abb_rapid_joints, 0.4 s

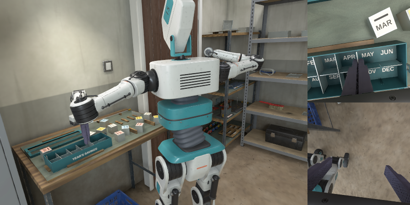R joints 104 84 -81 135 -73 105 -127, 288 -330 219, 0 0 -100, 0 -100 0, 128. L joints 106 124 -111 124 79 -89 26, 202 518 61, 0 0 -100, 40 -92 0, 1. Torso joints 405. Base. Camera -864 523 566, 89 -34 -29, -37 -93 -6
T_ROB_R: MoveAbsJ [103.8,84.4,-81.2,134.6,-72.7,104.9,-127.4], vmax, fine, tool0;
T_ROB_R: g_MoveTo 128.0;
T_ROB_L: MoveAbsJ [105.8,123.5,-110.7,124.0,78.7,-88.8,25.7], vmax, fine, tool0;
T_ROB_L: g_MoveTo 1.5;
Set_torso [405.5];
Set_base [0.0,0.0,0.0];

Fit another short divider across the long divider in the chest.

T_ROB_R: MoveAbsJ [103.8,84.3,-81.2,134.6,-72.7,104.9,-127.3], vmax, fine, tool0;
T_ROB_L: MoveAbsJ [104.9,123.0,-114.3,123.0,76.8,-84.8,25.9], vmax, fine, tool0;
T_ROB_L: g_MoveTo 0.0;
